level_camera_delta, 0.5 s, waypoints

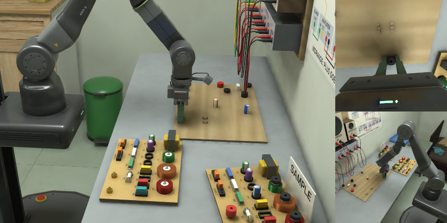R 51 712 1342, 0 100 0, -5 0 -100, 24. Base. Camera 735, 0 46 89, 100 -1 0

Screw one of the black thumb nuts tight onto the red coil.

R499452490500500500494 B501500500
